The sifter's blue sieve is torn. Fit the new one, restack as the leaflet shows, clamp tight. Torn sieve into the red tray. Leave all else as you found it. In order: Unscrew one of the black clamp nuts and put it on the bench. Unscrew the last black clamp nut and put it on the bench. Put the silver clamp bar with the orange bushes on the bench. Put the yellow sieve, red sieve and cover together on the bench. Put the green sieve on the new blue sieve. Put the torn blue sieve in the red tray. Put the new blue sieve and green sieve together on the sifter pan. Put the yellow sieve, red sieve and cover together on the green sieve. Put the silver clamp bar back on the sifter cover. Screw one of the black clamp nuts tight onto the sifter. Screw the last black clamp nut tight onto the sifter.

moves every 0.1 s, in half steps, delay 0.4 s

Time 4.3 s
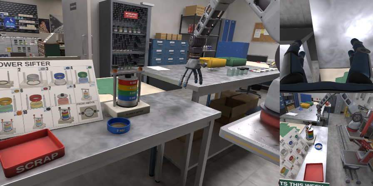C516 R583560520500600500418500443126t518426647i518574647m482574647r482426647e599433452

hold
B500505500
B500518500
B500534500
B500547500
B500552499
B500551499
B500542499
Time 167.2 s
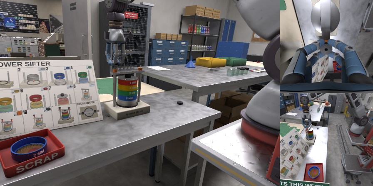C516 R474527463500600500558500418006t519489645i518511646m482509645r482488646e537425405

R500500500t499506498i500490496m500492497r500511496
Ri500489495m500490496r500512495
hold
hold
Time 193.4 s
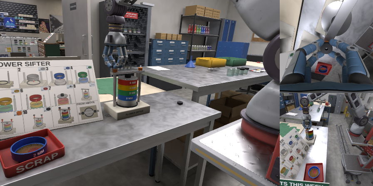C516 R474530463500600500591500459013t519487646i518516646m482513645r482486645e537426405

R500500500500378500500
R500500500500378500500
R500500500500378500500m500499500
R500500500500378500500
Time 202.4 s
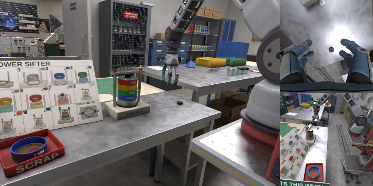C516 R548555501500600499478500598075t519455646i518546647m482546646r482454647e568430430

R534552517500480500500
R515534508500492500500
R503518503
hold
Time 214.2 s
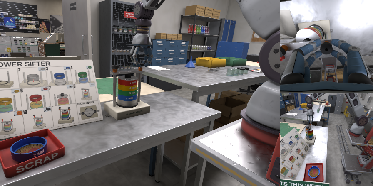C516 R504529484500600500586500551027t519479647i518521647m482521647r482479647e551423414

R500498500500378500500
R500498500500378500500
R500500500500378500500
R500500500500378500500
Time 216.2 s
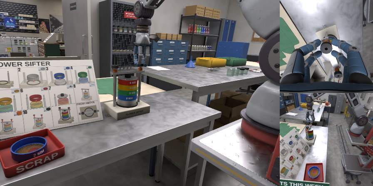C516 R504529484500600500534500406027t519479647i518521647m482521647r482479647e551423414

Rt500505500i500495500m500494500r500505500
Ri500495500r500505500
R500500500500508500500t500505500i500495500m500494500r500505500
R500500500500550500500t500505500i500495500m500495500r500505500
R500500500500596500500t500503499i500496498m500495498r500504498
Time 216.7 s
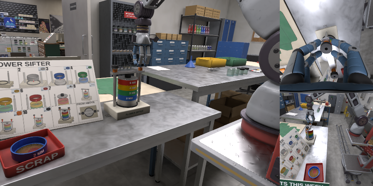C516 R504529484500600500538500408025t519480647i518520647m482521647r482479647e551423414

R500500500500618500500t500505497i500492496m500491496r500509496
R500500500500622500500t500509496i500486494m500485493r500514494
R500500500500622500500t500510496i500486494m500485494r500515494
R500498500500622500500m500486494
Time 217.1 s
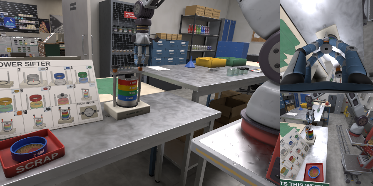C516 R504529484500600500524500403015t519485647i518515647m482515647r482485647e551423414

R500498500500622500500t500509496i500486494m500486494r500514494
R500498500500622500500
R500498500500622500500
R500498500500622500500i500487495r500514494
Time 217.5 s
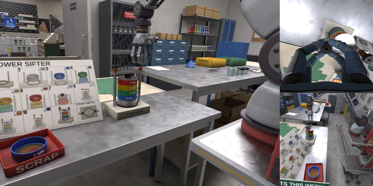C516 R504529484500600500432500427009t519488645i518512645m482512645r482487645e551423414

R502498499500622500500
R502498499501622502500
R499498498501622502500
R499498498500622500500
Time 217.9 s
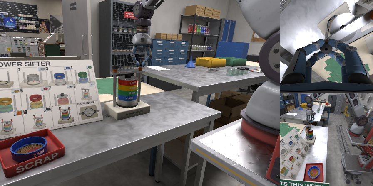C516 R504529485500600500400500507008t519488645i518512645m482511645r482487645e551423414

R499498498500622500500
R500498500500622500500
R500498500500622500500
R499498498500622500500
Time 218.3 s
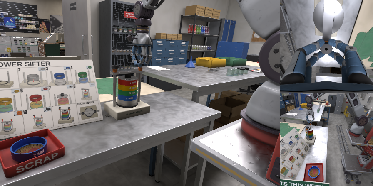C516 R504529485500600500443500583008t519488645i518512645m482512645r482488645e551423414

R499498498501622502500
R499498498501622502500
R500498500500622500500
R500498500500622500500t499508497i500486494
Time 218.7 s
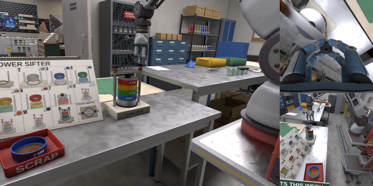C516 R504529485500600500529500596008t519488645i518512645m482512645r482488645e551423414

R499498498500622500500
R499498498500622500500
R500500500500620500500
R500500500500612500500
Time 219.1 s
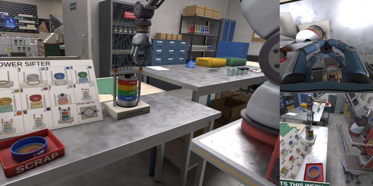C516 R504529484500600500593500537008t519488645i518512645m482511645r482488645e551423414

R500498500500572500500
R500498500500528500500
hold
hold
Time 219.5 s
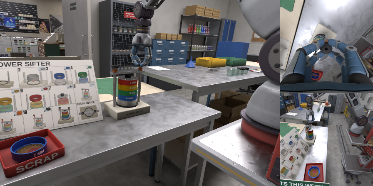C516 R504529484500600500592500461008t519488645i518512645m482511645r482488645e551423414

hold
hold
hold
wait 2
R500496500t500504498i500493497m500493497r500507497
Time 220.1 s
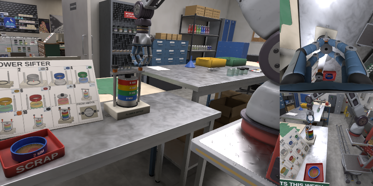C516 R504529484500600500575500434008t519488645i518512645m482511645r482488645e551423414

Rt500499500i500499500m500499500r500501500
Ri500501500m500501500r500499500
R500498500
Rt500500499i500500499m500500499r500500499
R500498500500490500500t500499500i500501500m500501500r500499500
R500498500500450500500t500495500i500505500m500505500r500495500
R500498500500406500500t499493501i500507500m500508500r500493500
R500500500500384500500t499492501i500506500m500509500r500494500
R500502500500378500500t499496501i500503501m500505501r500497501
R500502500500378500500t500499501m500501501
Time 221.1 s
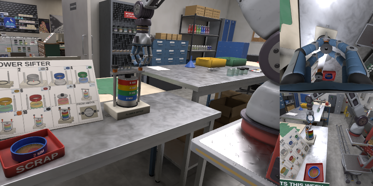C516 R504529484500600500576500435012t519486645i518514646m482514646r482485646e551423414

R500500500500378500500t500501500
R500500500500378500500
R500500500500378500500
R500500500500378500500
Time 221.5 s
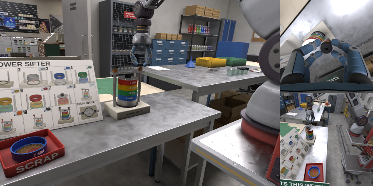C516 R504529484500600500600500508027t518478646i518521646m482522646r482479646e551423414

R500500500500378500500
R500500500500378500500
R500500500500380500500
R500500500500380500500
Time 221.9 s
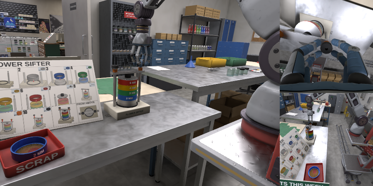C516 R504529484500600500556500583026t518479647i518521647m482521647r482479647e551423414

R500500500500378500500
R500500500500378500500
R500500500499378498500
R500500500499378498500
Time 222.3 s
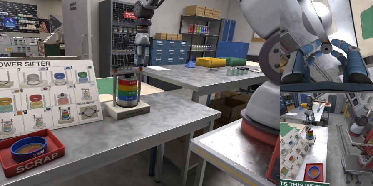C516 R504529484500600500481500598026t518479647i518521647m482521647r482479647e551423414

R500500500500378500500
R500500500500378500500
R500500500500378500500
R500500500500378500500
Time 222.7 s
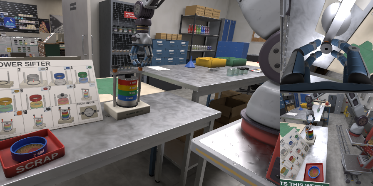C516 R504529484500600500412500547026t518479647i518521647m482521647r482479647e551423414

R502500499500380500500
R500500500500380500500
R500500500500378500500
R500500500500378500500
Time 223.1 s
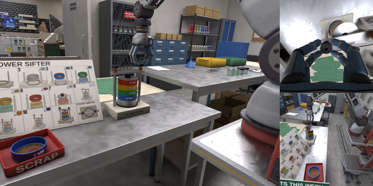C516 R504529484500600500414500450026t518479647i518521647m482521647r482479647e551423414

R500500500500386500500
R500500500500428500500
R500500500500474500500
R500500500500496500500
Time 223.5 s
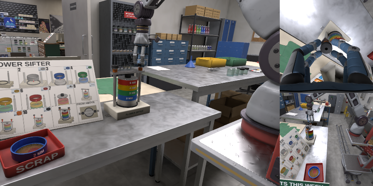C516 R504529484500600500485500401026t518479647i518521647m482521647r482479647e551423414

hold
Rt500501500i500498500m500498500r500502500
Rt500505500i500494500m500494500r500506500
hold
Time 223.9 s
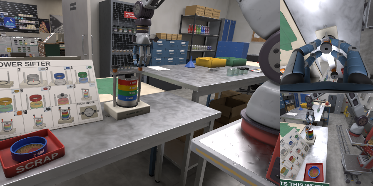C516 R504529484500600500538500408026t518479647i518521647m482521647r482479647e551423414

Rt500505500i500494500m500494500r500506500
R500500500500510500500t500505500i500495500m500495500r500505500
R500500500500550500500t500503499i500495498m500495498r500505498
R500500500500594500500t500506497i500489495m500490495r500510495
R499500498500616500500t500509495i500484492m500484492r500516492
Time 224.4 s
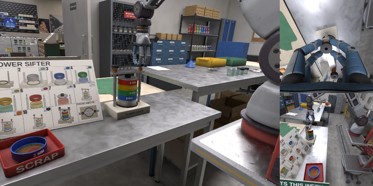C516 R504529484500600500538500408018t518483647i518517647m482517647r482483647e551423414

R500500500500622500500i500485493r500515493
R500498500500622500500t500509497m500486495r500515494
R500498500500622500500t500509497m500487495
R500498500500622500500
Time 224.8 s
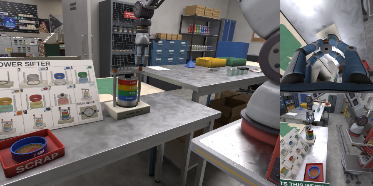C516 R504529484500600500504500400012t518486646i518513646m482513646r482486646e551423414

R500498500500622500500i500486494r500515494
R502498499500622500500
R502498499500622500500
R500498500500622500500
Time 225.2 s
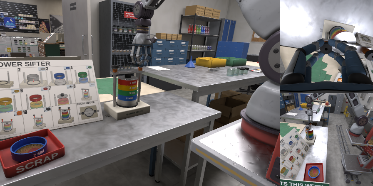C516 R504529484500600500425500434008t519488645i518512645m482511645r482487646e551423414

R500498500500622500500
R499498498500622500500
R499498498500622500500
R500498500500622500500
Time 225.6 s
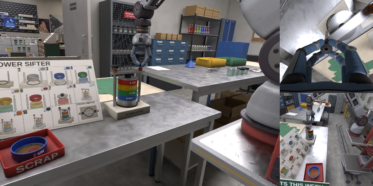C516 R504529484500600500402500518008t519488645i518512646m482512646r482488646e551423414

R500498500501622502500
R499498498501622502500
R499498498500622500500
R500498500500622500500
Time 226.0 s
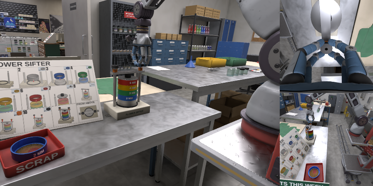C516 R504529485500600500453500588008t519488645i518512646m482512646r482488646e551423415

R500498500500622500500
R500498500500622500500
R499498498500622500500
R499498498500622500500
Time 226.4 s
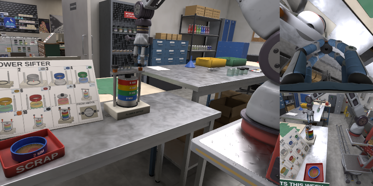C516 R504529484500600500539500592008t519488645i518512646m482512646r482488646e551423414

R500498500500622500500
R500498500500622500500
R500498500500614500500
R500498500500572500500
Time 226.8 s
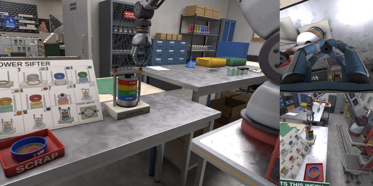C516 R504529484500600500593500537008t519488645i518512646m482512646r482488646e551423414

R500498500500528500500
hold
hold
Rt499506497i501489496m501490496r501511496
